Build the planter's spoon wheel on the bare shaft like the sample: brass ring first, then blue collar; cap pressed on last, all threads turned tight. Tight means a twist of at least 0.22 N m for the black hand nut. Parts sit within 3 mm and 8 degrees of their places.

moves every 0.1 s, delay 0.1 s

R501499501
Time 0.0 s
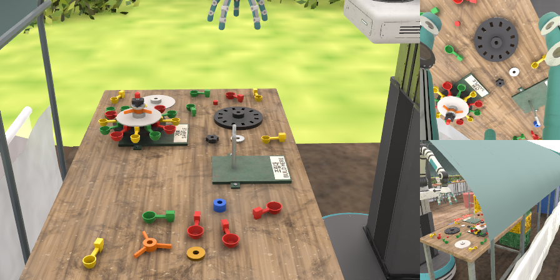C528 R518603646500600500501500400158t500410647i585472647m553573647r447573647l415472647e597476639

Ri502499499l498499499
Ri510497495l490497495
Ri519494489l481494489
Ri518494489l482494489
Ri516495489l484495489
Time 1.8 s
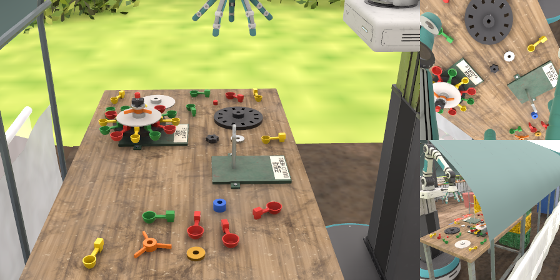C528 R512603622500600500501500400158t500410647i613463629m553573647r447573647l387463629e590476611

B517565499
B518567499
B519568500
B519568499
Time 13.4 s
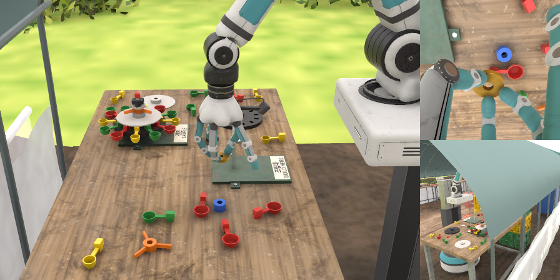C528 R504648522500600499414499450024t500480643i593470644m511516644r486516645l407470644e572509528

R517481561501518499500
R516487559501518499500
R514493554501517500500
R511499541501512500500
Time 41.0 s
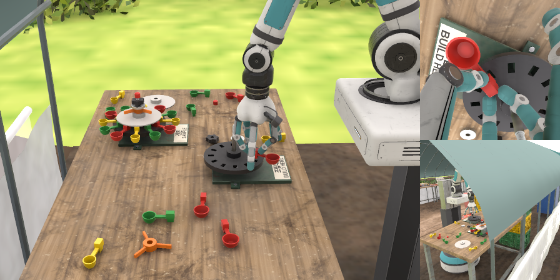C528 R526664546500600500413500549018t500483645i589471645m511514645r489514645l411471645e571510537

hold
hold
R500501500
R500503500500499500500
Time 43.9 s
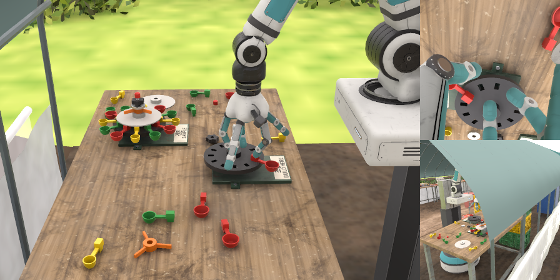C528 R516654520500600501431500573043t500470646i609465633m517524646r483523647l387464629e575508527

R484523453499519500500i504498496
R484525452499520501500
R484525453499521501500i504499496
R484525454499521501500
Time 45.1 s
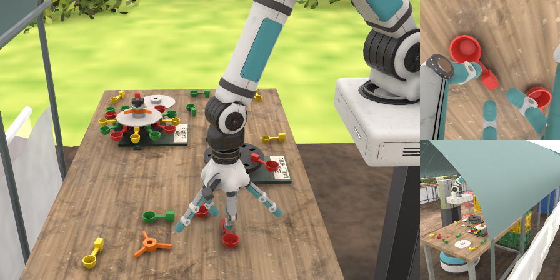C528 R504675485500600500477500597043t500470646i611464631m517524646r483523647l387463629e551524507

Rt500501500i502499498m499499500r501499500
R501503501500501500500t500505500m497496500r503496500
R501508502t500508500m495493500r505493500
R501508502t500510500m494491500r507491500
R500505501t500511500m493491500r507491500
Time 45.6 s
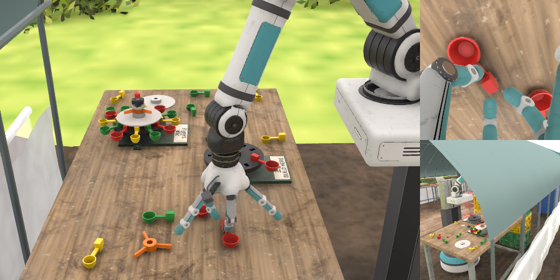C528 R504677486500600500478500598029t500477647i611464631m513519647r487518647l387463629e550526506

R501502501t500505500m497496500r503495500
Rt500505500m497496499
R501497503t500502498i501500499m498497498r503496497l501500501
R501492506500502500500t500506496i498501501m496495496r505493495l505501504
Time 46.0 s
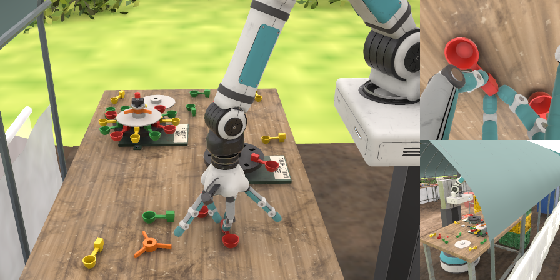C528 R504677486500600500478500598019t500483647i611464631m510515647r490515648l387463629e550526507

R501486517500506500500t500509494i495502504m495493495r506491494l506502505
R501482529500510500500i493502505r505493495l506502505
R501479541500514500500i495501504r505493496l506502505
R501478548500518500500i498501502l506502505
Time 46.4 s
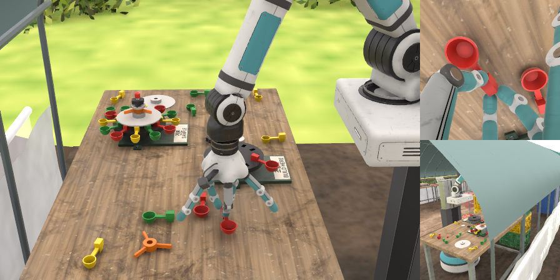C528 R504671497500600500492500600017t500483646i601467639m510513646r490513646l394465635e554521514

R501479552500520500500i499500500l506502504
R501480552500520500500l506502504
R500483552501521500500i499500501m496495497l506502504
R501488552501521500500i495502503l507502504
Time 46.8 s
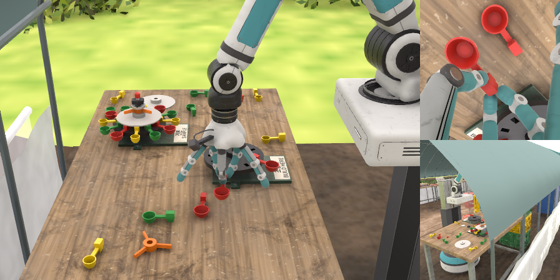C528 R504663518500600499522501598018t500483646i600467640m510513646r490514647l401468640e560515526

R500495550501520500500l507502504
R501501546501518500500i497501502l506502503
R501505535501513500500i497501501l505502503
R501506522501508500500
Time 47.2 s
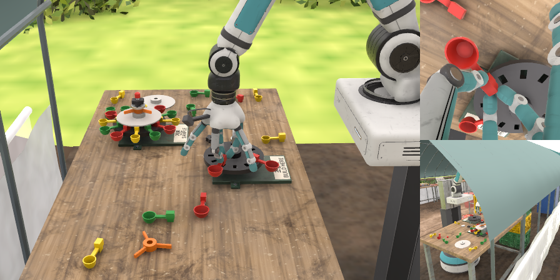C528 R504662537500600500546500589018t500483646i595469643m510514646r490514647l409470644e560515534

R501504510500504500500
Ri496501502
hold
R501499500501500500500
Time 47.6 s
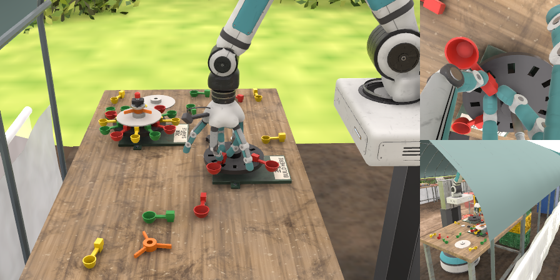C528 R505664540500600500549500587018t500483646i591470644m510514646r490514647l410471645e559515535

hold
R500499501
hold
R501501501500501500500
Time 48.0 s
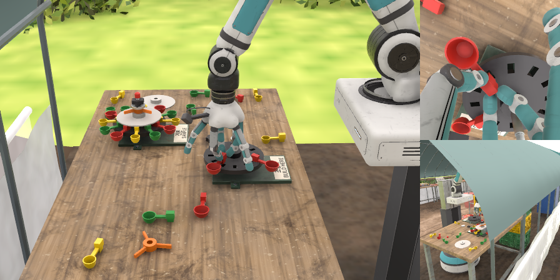C528 R504664540500600500549500587018t500483646i590471645m510514646r490514647l410471645e559515535

R502503501500502500500
R501505501
R501507501t500509495m497494497r504492496
R501507501
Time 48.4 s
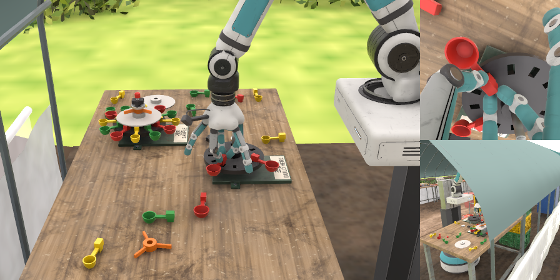C528 R504666540500600500551499586018t500483646i590471645m510513646r490514647l410471645e557516535

R501506501
R501503501
hold
hold
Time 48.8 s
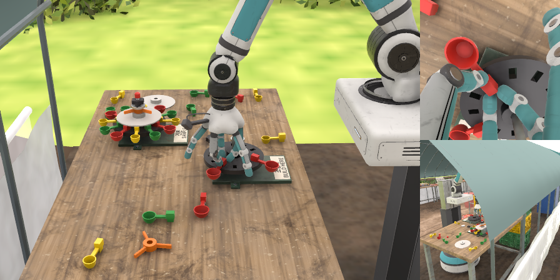C528 R505668540500600500551499586018t500483646i590471645m510513646r490513647l410471645e556517535

R501500500t500507497m497496498r503494497
Rt500502499m499499499r501498499
Rt500499500m500501500r500501500
hold
Rt500499500m501501500r499501500
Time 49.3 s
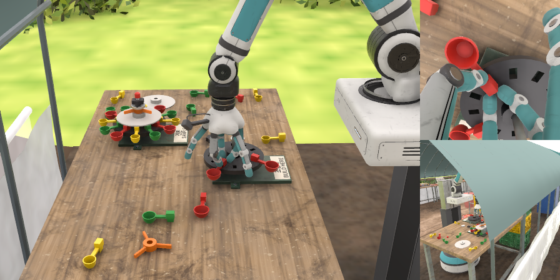C528 R505668540500600500551499586020t500481646i590471645m510515646r490515647l410471645e556517535

hold
R501494501t500497500m502502500r498502500
R500488500t500492500i508498496m504505500r495506500l492497496
R498484494499497501500t500489500i513496492m506508500r494509500l487496492
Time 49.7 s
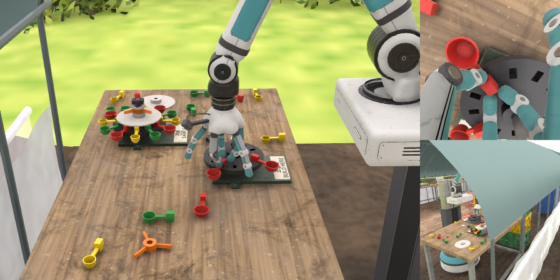C528 R504667540500600500551499586024t500479646i590471645m512516646r488516647l410471645e558516535

R494484486499493501500t500493500i513496492m505507500l484495489
R488489472500486500500i513496491l486496490
R481495461500480500500t500499500i511496492l489496491
R479506455500478500500i509497493l493498494
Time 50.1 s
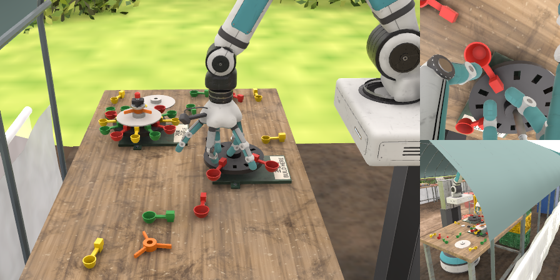C528 R500661531500600500537500593042t500471646i606466635m517523646r483524647l392465634e558516530

R479515457500479500500l497499497
R485522467500484500500l496499496
R491524480499490500500l496499496
R497521492i502499498
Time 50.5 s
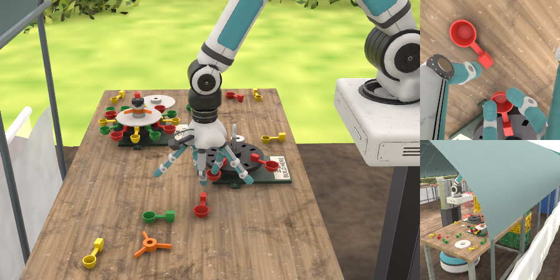C528 R492669515500600501511499599043t500470646i611464631m517524646r483524647l390465632e549523523

R500516499
R501508501
hold
R501499501
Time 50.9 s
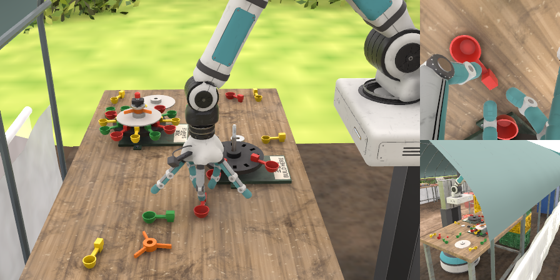C528 R491674514500600500509500600043t500470646i613463629m517524646r483524647l390465632e545525522

hold
R501500501t500501500m499499500r501498499l497499497
R501504501t500505500m497496500r503495499
R502508501t500508500m495494500r505492500
R502509501t500510500m494492500r507491500
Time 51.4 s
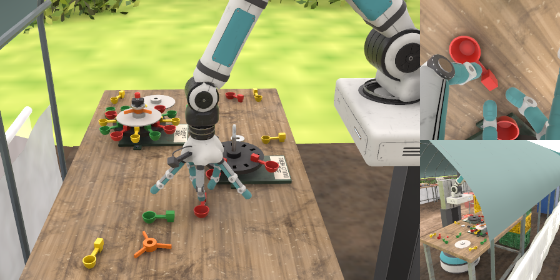C528 R492676514500600500510500600037t500473646i613463629m516522646r484521646l390465632e544527522

R501506501t500511500m493491500r507491500
Rt500502499i499500501m498498499r502498499
Rt500504497i497501503m497496497r503496497l499499499
R501496501500499500500t500506495i494502506m496494495r504495495l503501502
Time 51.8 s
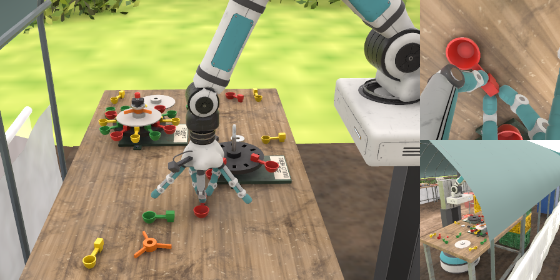C528 R492678514500600500510500600021t500482646i613463629m511515647r489515647l390465632e543528522

R501491501t500508496i493503507l506502505
R501485502500499500500i493503506m497495498r503496498l506502505
R501480503500496500500i493502506m497496498l506502505
R501476506500488500500t500506497l506502505
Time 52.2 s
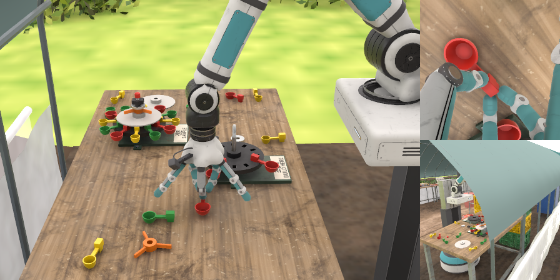C528 R492674514500600500508500600018t500483645i604466637m511514645r490514645l395466636e547524522

R502474509500479500500i497501502m496495497r503495497
R503472513500469500500t500506497
R503471515500463500500i498501501
R503470516500460500500i497501502
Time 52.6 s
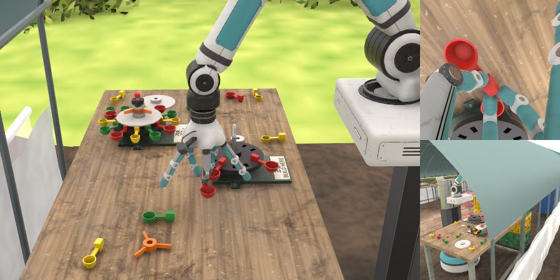C528 R492663518500600500472500596018t500483645i600468640m510514646r490514645l400468640e555518526

R503470516500459500500
R502471516500459500500i496501502r502495498
R502473516500460500500
R503476516500460500500
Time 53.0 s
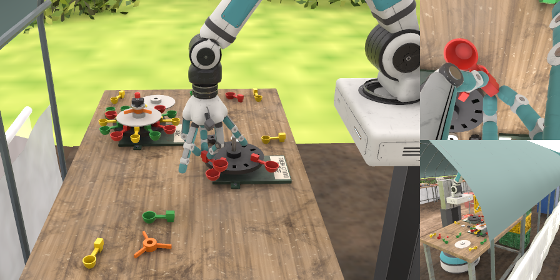C528 R493651524500600500423500564018t500483645i596469642m510514646r490514646l400468640e564513529

R503478516500459500500i497501501r503495497
R503481516501459500500t500507497i496501502
R503484516501460500500
R503488516500460499500i496501502m497495497
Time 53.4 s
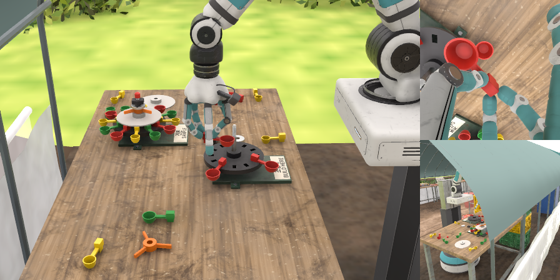C528 R494642531500600500400500510018t500483645i592470644m510514646r490513646l400468640e570510531

R503490516500459499500
R503492516500459500500
R503494516500460501500
R503495516500460500500
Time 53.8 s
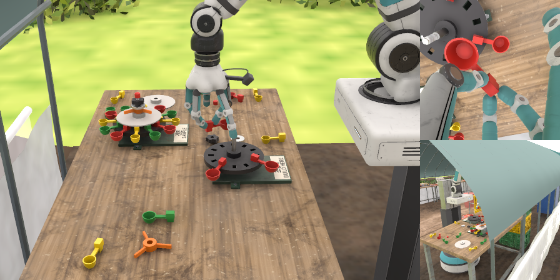C528 R495638537500600499412500452018t500483645i589471645m510514645r490513645l400468640e573509533

R503497516501460500500
R503499516501460500500
R504500516500459500500
R504502516500459500500
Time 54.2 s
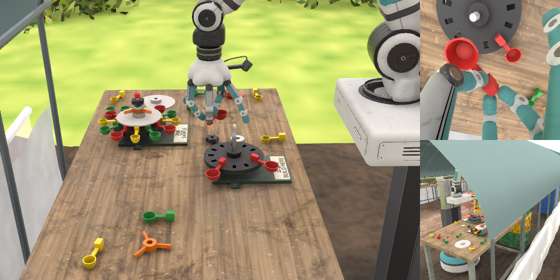C528 R496637544500600500454500411018t500483645i589471645m510514645r490513645l400468640e573509535

R503504516500460500500
R503507516500460500500
R503509516500460500500
R503512516501460500500
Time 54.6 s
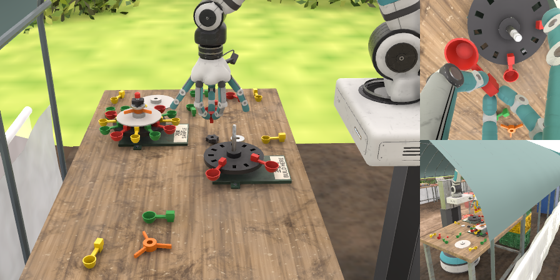C528 R497640551500600500511500401018t500483645i589471645m510514645r490513645l400468640e571510537

R504517516501459500500
R504523516500459500500
R503528515500461500500
R503533513500466500500
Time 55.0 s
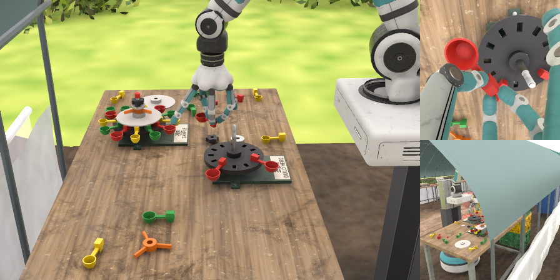C528 R498648557501600500565500424018t500483645i589471645m510514645r490513645l400468640e565513540

R502535510500473501500
R502529507500483501500
R502520504500492500500
R502510501t500508496m498495498r502496498
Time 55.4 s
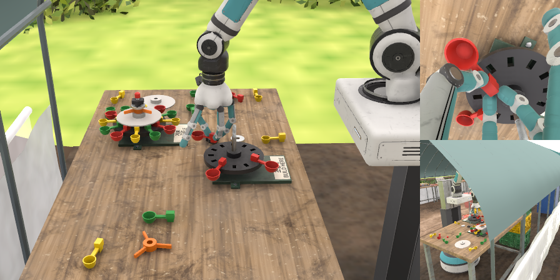C528 R499662561500600500587500450018t500483645i589471645m510514645r490513645l400468640e557518544

hold
R501499500500500501500
hold
hold
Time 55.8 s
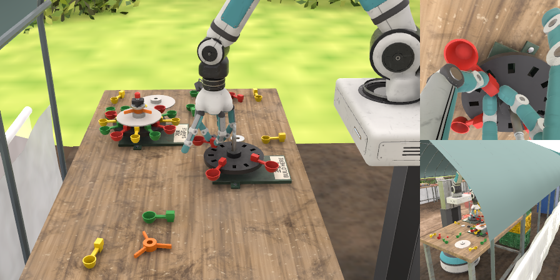C528 R499664561500600500587500451018t500484645i589471645m511515646r490514646l400468640e556518544

R500500500500506500500m496493496r503495498
R500501500500511500500m494492496r504497499
R500502500500509500500
R501503500
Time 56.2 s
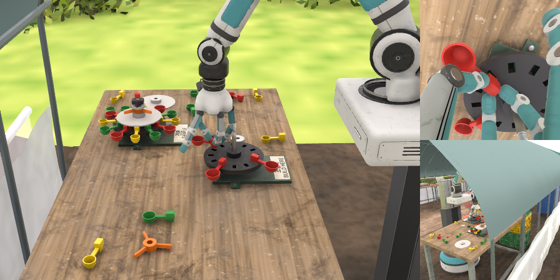C528 R499664561500600500582500443017t500485645i589471645m512515647r490511645l400468640e556519544

R501505500
R501507500m493492495r503499499
R500507500500499500500
R500506499500497500500
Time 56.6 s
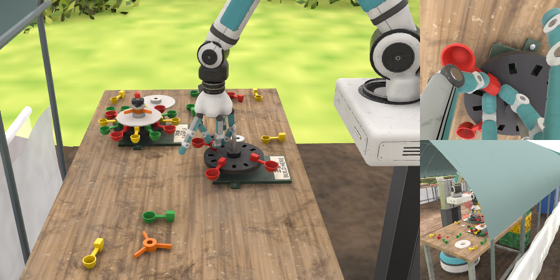C528 R499667561500600500581500442016t500485645i589471645m511515647r491511646l400468640e554520545

Rr504500498
hold
hold
hold
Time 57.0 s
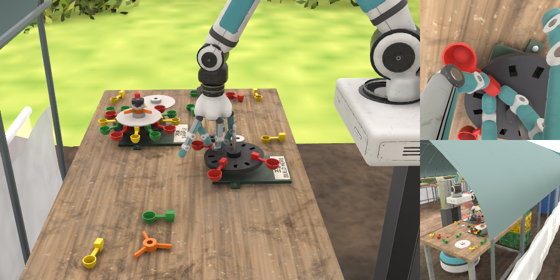C528 R498668560500600500583500444016t500485644i589471645m510515647r490512645l400468640e553521545

Rm495490494r505500498
R502500501t500504498m496492496r504500499
Rt500501500m499497499r501500500
R501501501t500499500m500501500r500501500
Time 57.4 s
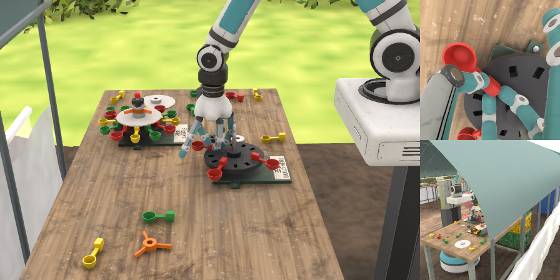C528 R498668560500600500583500444016t500485644i589471645m510515647r490512645l400468640e553521545

Rr500501500
Rm501501500r500501500
R501499500t500499500r500502500
R501498500t500497500m502502500r498503500
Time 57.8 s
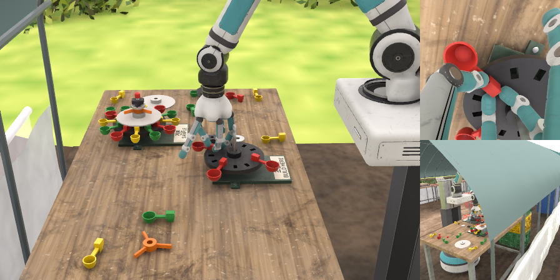C528 R498668561500600500583500444020t500484645i589471645m511517647r489513646l400468640e553521545

R501493500t500491500i508498496m505505499r495509500l496499497
R501487500t500488501i513496492m506507500r494510501l493498495
R501480500i513496492
R501475500t500495501i513496491r497505501l493497494
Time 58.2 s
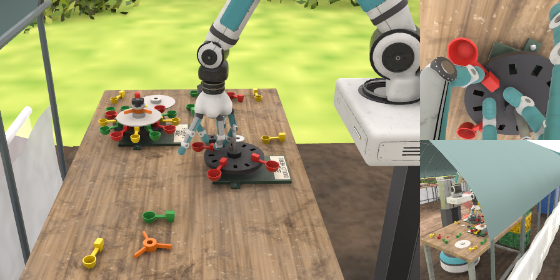C528 R498664560500600500583500444039t500472646i599468639m516523647r484522646l395466636e556518544

R501472501t500498501i511497492l494498495
R500471500i509497493l494498495
R498473494500498500500i506498495l496499496
R495476485500496500500
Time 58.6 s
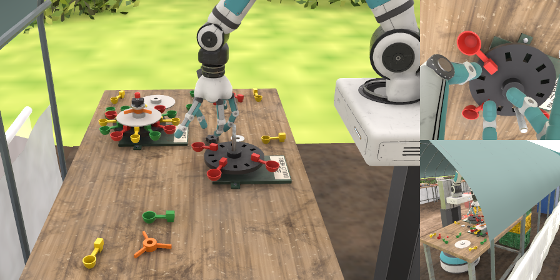C528 R498652559500600500583500445043t500470646i611464631m517524647r482524647l389464631e564514541

R490483472500492500500l497499497
R485490460500488500500l498499498
R481500452500487500500
R481509449499486500500l497499497
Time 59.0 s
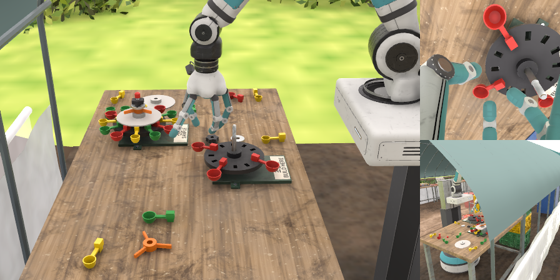C528 R492648544500600501591500458044t500470646i612464630m517524647r482524647l390464632e563513535

R481518449499486500500
R481523449499487500500
R481526449499487500500
R481528449499488501500l497499497
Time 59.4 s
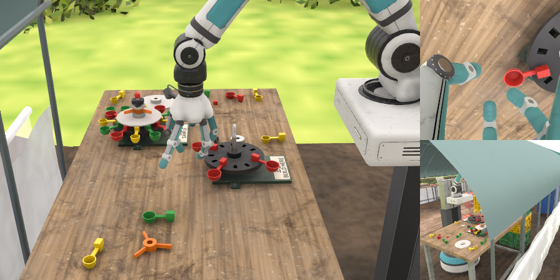C528 R483657522501600501597499477044t500470646i612464630m517524647r482524647l389464631e552520527

R481529449499489501500
R481528450499489501500
R484525457500491501500
R487522466500493501500
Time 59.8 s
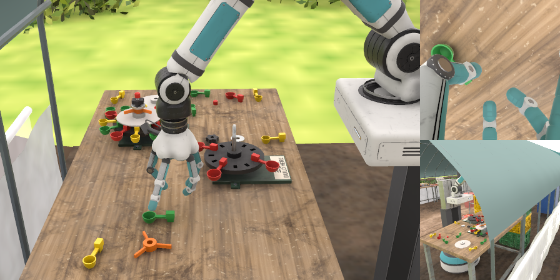C528 R475669501500600501600500492044t500470646i612464630m517524647r482524647l389464631e541530516

R493516480499496500500
R497511492499498500500
hold
hold
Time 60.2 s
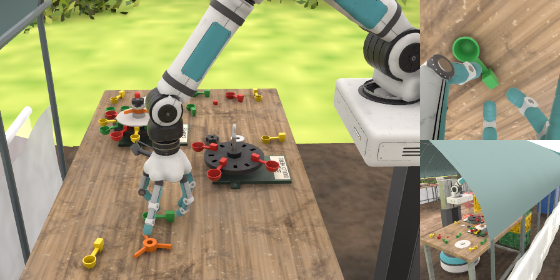C528 R472675495500600501600500497044t500470646i612464630m517524647r482524647l389464631e537535513

hold
R501499501
R501500501t500501500m499498500r501499500l498499498
R501504501t500505500m497495500r503496500
R502508502t500508500m495492500r505493500
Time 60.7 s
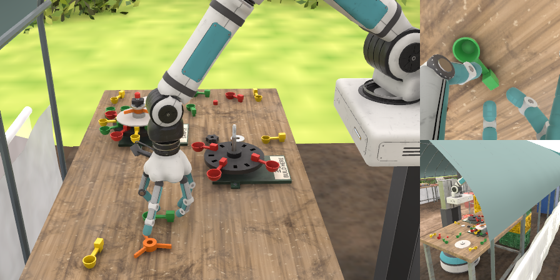C528 R472675495500600500600500496041t500472646i612464630m516523647r483523647l388464630e537536513

R502508502t500510500m493491500r507491500l499500499
R501506501t500511500r507491500
Rt500505500m496495499r504496500
R501499501t500504500m499498499r501499499
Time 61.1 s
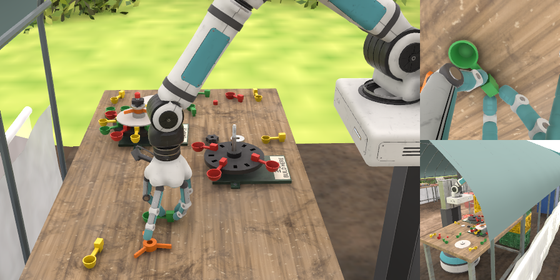C528 R472678495500600500600500496020t500483647i612464630m511515648r489515648l389464631e536537512

R502495503500501500500t500502498m497496497r503496497l499500499
R503488506500502500500t500506496i497501503m495494496r505494496l501500501
R508478517500506500500t500509494i494502505m493492495r506491495l505501504
R514472529500510500500t500509495m494493496r506493496l507502506
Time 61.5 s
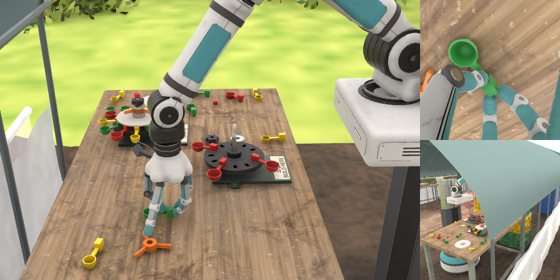C528 R474673498500600501600500492018t500484646i610464632m510514647r489514647l391464633e539533515

R518467541499514500500i494502505l507502506
R522465549500517500500i494502505l506502505
R523464553500519500500i494502505
R524464553500520500500i494502504l503501502
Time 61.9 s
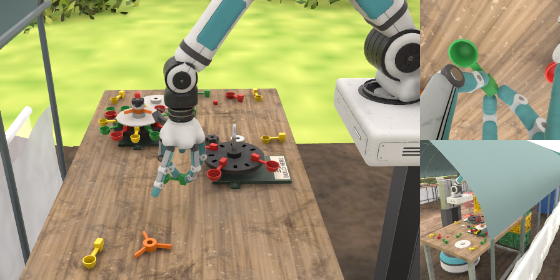C528 R482659518499600500595500469018t500484646i603467638m510514647r489514647l398467639e551521525

R524466553500520499500
R523470554501521499500
R523476554501522499500i496501502
R524482553501522499500i495502503
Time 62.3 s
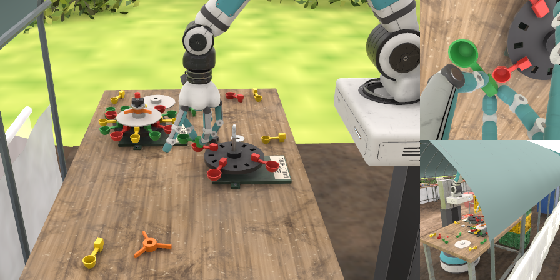C528 R492647540500600500581500441018t500484646i598468641m510514647r489514647l403468642e565512534

R524493553500522499500
R522504552500522500500i495501502
R520517546501520500500
R516526536501516500500i497501501
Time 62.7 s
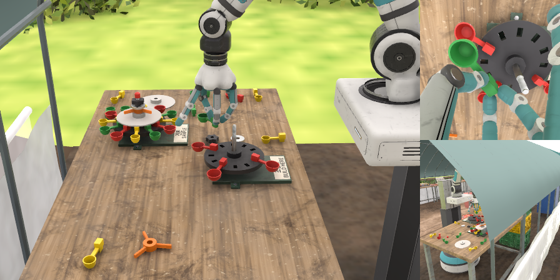C528 R502648561500600499559500419018t500484646i592470644m510514647r489514647l403468642e569511541

R510533521501509499500i497501501r505493496
R504533510501504500500
R501527503
R501519501
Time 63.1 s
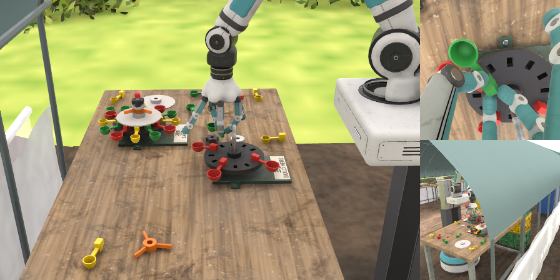C528 R504661567500600500551500414018t500484646i589471645m510514647r489514647l403468642e561516546

R501509500
hold
hold
R501499500
hold
